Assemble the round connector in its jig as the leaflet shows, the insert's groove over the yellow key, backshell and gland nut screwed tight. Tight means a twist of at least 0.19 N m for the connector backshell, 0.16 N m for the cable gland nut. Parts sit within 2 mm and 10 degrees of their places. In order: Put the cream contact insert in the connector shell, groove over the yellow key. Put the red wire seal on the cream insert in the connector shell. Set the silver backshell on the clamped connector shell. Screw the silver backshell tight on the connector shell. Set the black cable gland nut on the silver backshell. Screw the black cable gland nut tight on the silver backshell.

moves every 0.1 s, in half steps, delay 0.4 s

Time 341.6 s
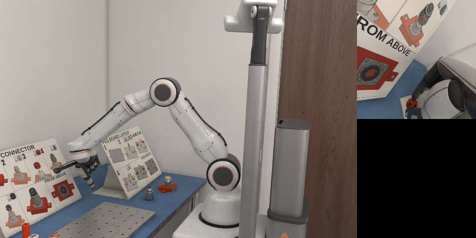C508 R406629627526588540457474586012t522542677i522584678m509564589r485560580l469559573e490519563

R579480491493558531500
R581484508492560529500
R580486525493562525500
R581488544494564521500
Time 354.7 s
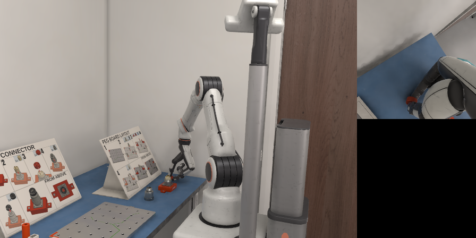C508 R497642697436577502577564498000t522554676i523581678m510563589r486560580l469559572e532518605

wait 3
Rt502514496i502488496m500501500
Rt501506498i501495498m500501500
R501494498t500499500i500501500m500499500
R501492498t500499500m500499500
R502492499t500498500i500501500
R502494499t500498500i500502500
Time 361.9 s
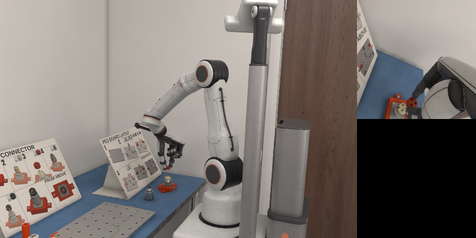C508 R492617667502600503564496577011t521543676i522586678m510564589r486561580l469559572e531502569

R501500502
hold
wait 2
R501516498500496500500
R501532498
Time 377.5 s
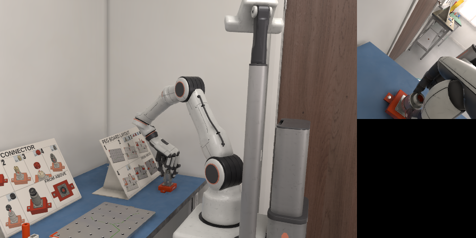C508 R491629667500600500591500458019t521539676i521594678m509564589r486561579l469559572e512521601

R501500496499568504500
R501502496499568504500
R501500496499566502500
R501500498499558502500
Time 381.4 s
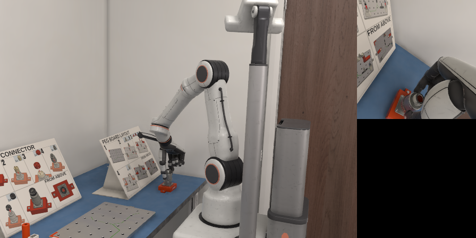C508 R492629667501600498527501596025t522534676i521599678m509561605r486557592l469555584e535501567

Rt500502500i500498500
R498498499t500505500i500495500
R498498499500502500500
R500500500500504500500t500504500i500495500
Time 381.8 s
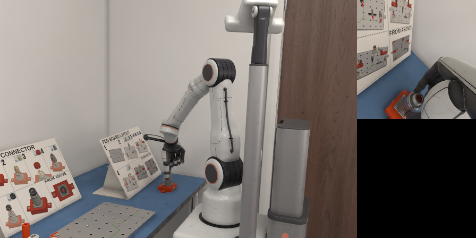C508 R492629667500600500512500599025t522534676i521599678m509562605r486557593l469555584e537500565

R501500498500514500500t500499500i500495500
R501498498500528500500t500504499i500496499
R500500500500552500500t501512497i501488497m500500496r500501497l501501497
R500500500500574500500t502520495i503481494r500500496l501501496
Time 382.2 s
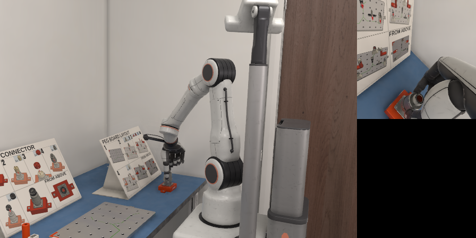C508 R491628667500600500513500599020t522537677i522596678m509562605r486557593l469555584e536501565

R501500498498588499500t502520495i503480494m500500495r500500496
R499500498498592499500t502521495i502480494m500500495r499500496l501501496
R499500498498596499500i502480494r499500496
R499500498498596499500m500500496r500501496l501501497
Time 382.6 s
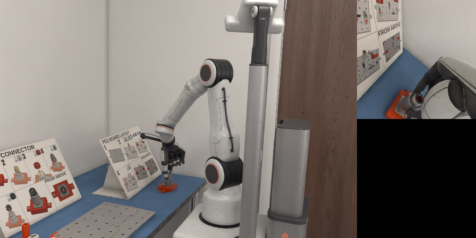C508 R492628667499600501543500591018t521538676i522593678m509562603r486558591l470556582e531502570

R501500498498596499500m500500496r500501496l500501497
R501502498496594501500
R501502498496594501500m500500496r500501496l500501497
R501502496498594501500
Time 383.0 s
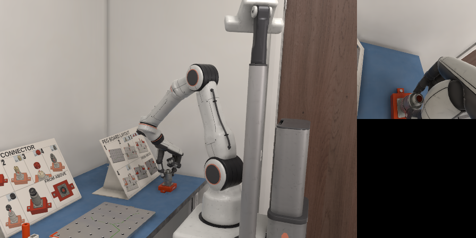C508 R491628667499600501592500540017t521539676i522593678m509562597r486557586l470557578e518509584

R501502496498596501500m500501497r499501497l500501498
R501502496498596501500
R499502496499596504500m500502498r499502499l500501499
R499502496499592504500
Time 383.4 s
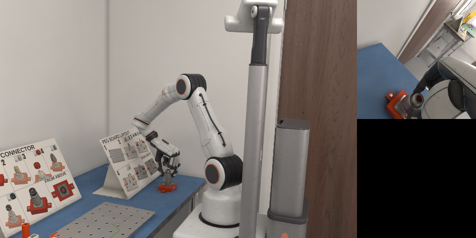C508 R491628667500600501598500478017t521539676i522593678m509562593r486558582l469558575e513517595

R499502496499592504500
R499502498499588504500
R499502498499556504500
hold
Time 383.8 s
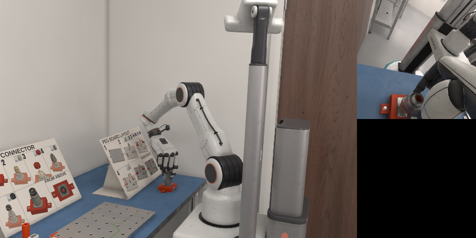C508 R491628667501600501550501413018t522539676i522593678m509564589r485560580l469560573e516526609

R499502496
hold
R501498498500500500500
hold
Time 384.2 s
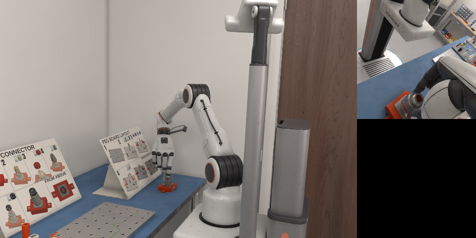C508 R491628667501600500502500400018t522539676i522593678m509564589r485560580l469560572e520526611

hold
hold
hold
hold
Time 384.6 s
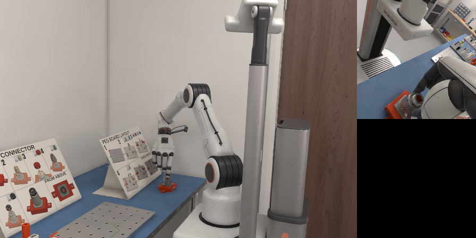C508 R491628667501600500501500400019t522539677i522593678m509564589r485560580l469560572e521526611

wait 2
Ri502481495
R499500496499498502500t500510498i501491498
R499502496499490502500t500499500i501500500
R499502496499468502500i501501500
R501502496500444500500t499499500i500502500
R501500498500420500500t500499500i500502500
R501498498501404498500t500498500i500503500
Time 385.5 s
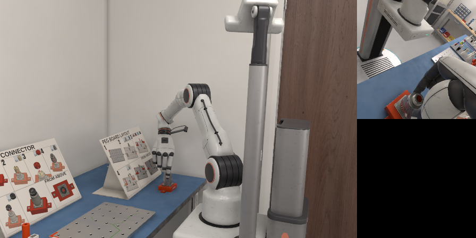C508 R491628667500600500503500400019t522538677i521593678m509564589r485560580l469560572e521526611

R501498498503398497500
R501498498501394496500t499499500m500499505r500499502l501498503
R501496498501396496500m500498510r501495505l500498504
R500496500503396497500m500497511r500498508l501497508
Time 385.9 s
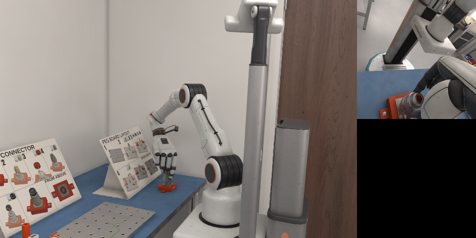C508 R491629666498600500549501413023t523536677i522596678m509564589r485560580l469560572e516526609

R500494500502398499500i499501500m500500504r500499506l500499505
R501494498501398498500m500500503r500500504l500501504
R501496498502396499500m500500503r500500503l501500502
R501496498504396499500m500500503r500500503l501500502
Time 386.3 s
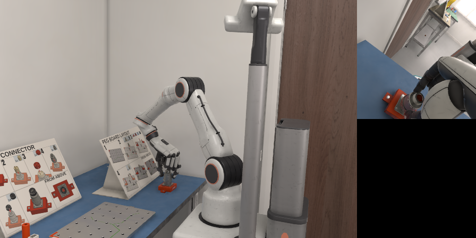C508 R491629666498600500597501474025t522534677i522598678m509562597r486557584l469558576e513519598

R501496498502396499500m499500503r500500503
R501496498502400499500m499500503r500500503l500499502
R501496498502402501500m500500503
R502496499503412503500
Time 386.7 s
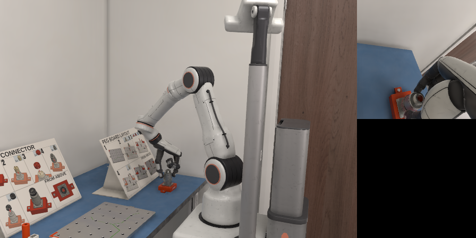C508 R491629667499600499581501559025t522534677i521599678m509561602r486557590l469557582e523506578

R502496499503448503500i500499500m500501501l501499501
hold
R500498500502498501500
R500498500
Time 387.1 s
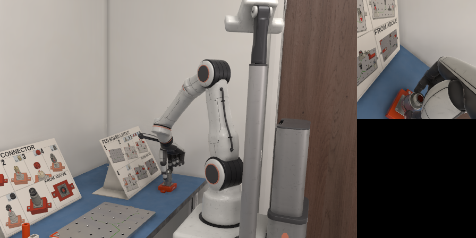C508 R491629667500600499521501598025t522534677i521599678m509561605r486557593l469556584e535501567

Rt500504500i500497500
Rt500506500i500495500
Ri500495500
R502500501500502500500t499500500i500495500
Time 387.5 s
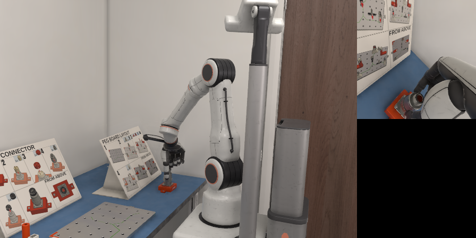C508 R492629667500600500513500599025t522534677i521599678m509562605r486557594l470555585e536501565

R502500501500504500500t500505499i500496499
R500500500500514500500t500514497i501489497m500500497r500501497l500501497
R501500498500528500500t501522494i502482495m500499495r500500496l501501496
R500498500500552500500t503523493i503480494m500500495r500500496
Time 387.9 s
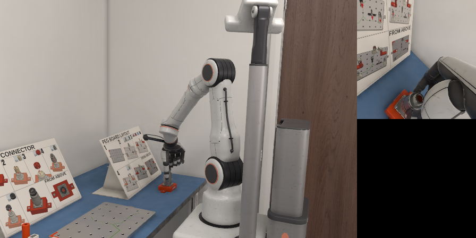C508 R492629667500600500513500599020t522537677i522596678m509562605r486557594l470555585e536500565

R500498500500574500500t503523494i503479494m500500495r500500496l501501496
R500498500500588500500m500500496r500500496
R500498500500592500500i502480494m500500496r500501496l501501497
R500498500498594499500m500500496r500501496l500501497
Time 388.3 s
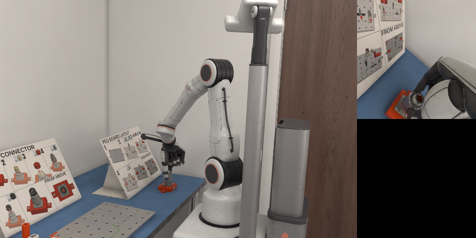C508 R492629667499600500529500596018t521539677i522594678m509561601r486557590l470556581e535501567

R500500500498594499500m500500496r500501496l500501497
R501500498498594499500m500500496r499501496l500501497
R501500498498594501500
R501500498498594501500m500501497r499502498l500501498
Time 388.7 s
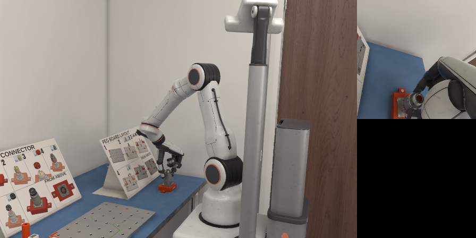C508 R492629667499600501583500556018t521539677i522594678m509562596r486558585l470558577e524505577

R502500499498594501500
R501500498497594503500m500502498r500502498
R501500496497596503500
R501500496499596504500
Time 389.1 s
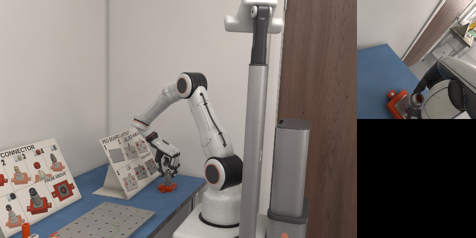C508 R491629667500600502599500487018t522539677i521594678m509562591r486558581l469559574e514514591

R501502496499594504500
R501502496499592504500
R501500498499586504500
R501500496499554504500t499523494
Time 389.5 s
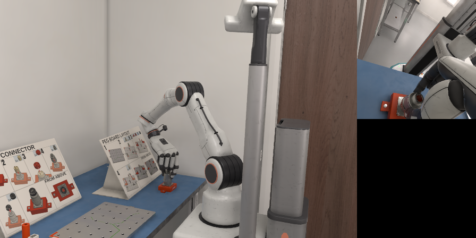C508 R491629667501600501557501418019t523539677i521594678m509564589r486560580l469560572e514525607

R501500496
hold
hold
R501498498500500500500
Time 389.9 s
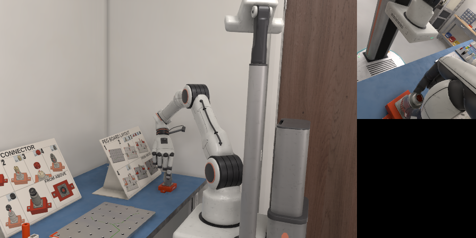C508 R491629667501600500504500400019t523539677i521594678m509564589r486560580l469560572e519526611

hold
hold
hold
R501498498500500500500
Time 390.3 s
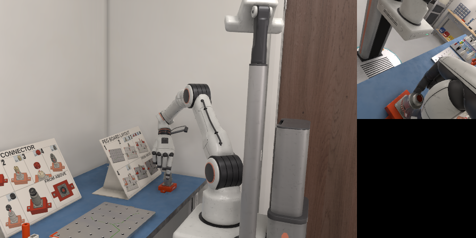C508 R491629667500600500501500400019t522539677i521594678m509564589r486560580l469560572e521526611

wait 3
R499500496501496502500t500516496i502486497
R499500496501488502500t500505499i501496499
R499500496501468502500t500499500i500501500
R499502496500444500500t499499500i500501500
R501500496501420498500t499498500i500502500
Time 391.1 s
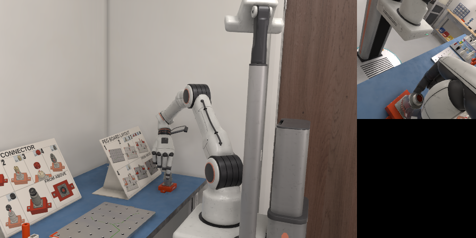C508 R491629667500600500502500400019t522539677i521594678m509564589r486560580l469560572e521526611

R501498498501404498500t499498500i500503500
R501496498501398496500t500498500i500503500
R501498498501398496500t500497500m500499503r500499502l500499502
R501498498501396496500t500498499i500501500m500499508r500496504l500500504
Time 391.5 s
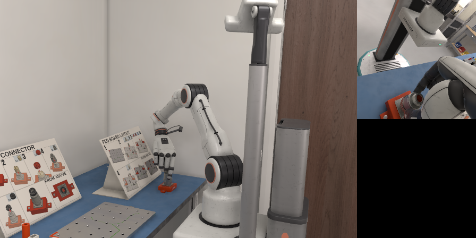C508 R491629667498600500541501409022t522536677i521596678m509564589r486560580l469560572e516525609

R501496498501396496500m500499508r500498508l500499505
R500494500503396497500t499501500m500500509r500499506l501497508
R500496500503396497500m500500503r500500504
R501496498502398499500m499500503r500500503l500499503
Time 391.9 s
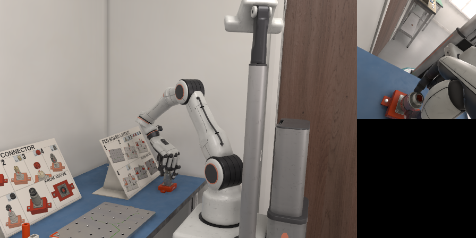C508 R491629667498600500593502464026t522533677i521599678m509563593r486559582l469559574e513519598

R501496498502398499500m499500503r500500503l501500502
R502496499502396499500r500500503l501500502
R502496499502400501500m500500503r500500503
R501496498502404501500m500500503r500500503l500499501
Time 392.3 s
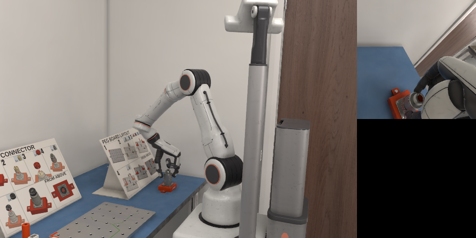C508 R491629667499600499591501542025t521534677i521599678m509563600r486557589l469556582e519508583

R501498498504414501500
R501498496504446501500m500500502
R501496496501482502500l501500500
hold
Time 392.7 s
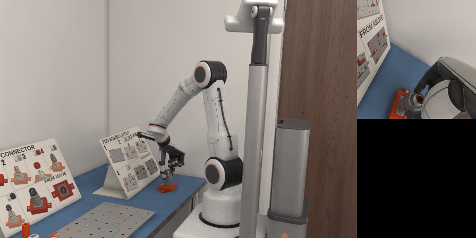C508 R492629667500600499544501590025t521534677i521600678m509562603r486557592l470556584e530503572

R502498501
Rt500503500i500498500
Rt500506500i500496500
R500498500502502499500i500496500
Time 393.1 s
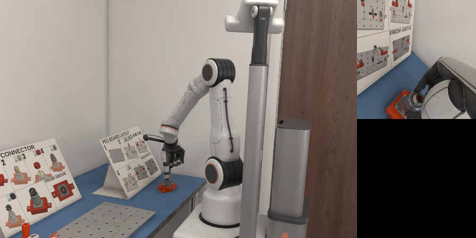C508 R491629667500600500512500599025t521534677i521600678m509562605r486557594l470555584e536501565

Rt500500499i500495500
R499500502500504500500t500500499i500495500
R501500502499514502500t500502500i499500500
R502498501500526500500t501511498i501494498m500500499r500500498l500500499
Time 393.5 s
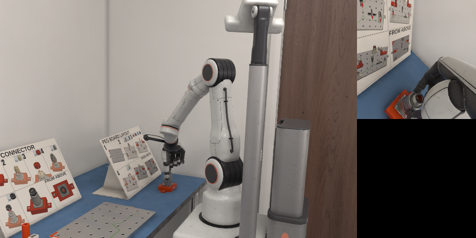C508 R492629667499600500513500599021t521537677i522597678m509562605r486557594l470555584e536500565

R501500498500552500500t502519496i502486496m500500495r500500496l500500496
R498500499500576500500t503524494i503481495r500500496l501501496
R498500501500588500500i502482495m500500495r500500496l501501496
R498500501498592499500m500500496r500500496l501501496
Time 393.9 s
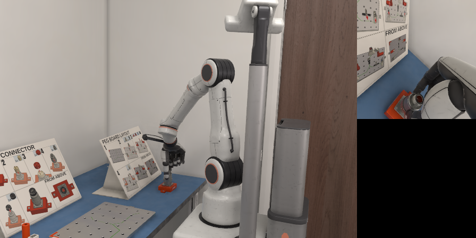C508 R492629667499600501524499597020t521537677i522594678m509562605r486557593l470555584e535501566

R498500499498594499500m500500496r500500496
R498500499498596499500m500500496r500501496l500501497
R500500500498596501500t505522494m500500496r500501496l500501497
R500500500498594501500m500500496r499501496l500501497
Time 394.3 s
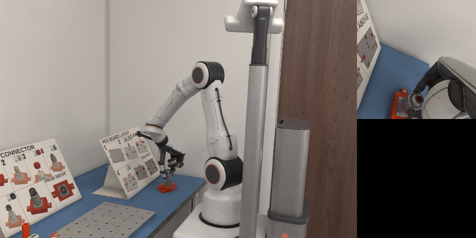C508 R492629667499600501571500571017t519539677i522592677m509562599r486557588l470556579e528503573

R500500500498594501500m500500496r499501497l500501497
R500502500498596501500
R502502501498596501500m500501497r500502498l500501498
R502502499499594504500
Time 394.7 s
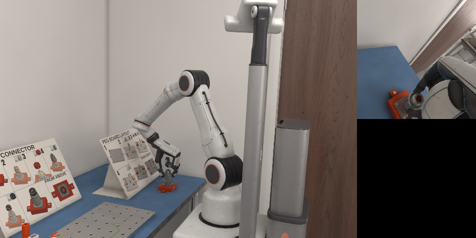C508 R491629667500600502600500496017t520539677i522593677m509562593r486558583l470558575e514514591

R502502499499594504500
R502502499499594504500m500501500r499502499
R502502499499594504500
R502502499501586504500
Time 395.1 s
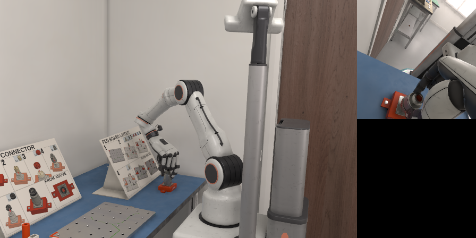C508 R491629667501600501577500437017t520539676i522593677m509563590r486559580l469559572e512522602

R502502499501556504500
hold
hold
hold
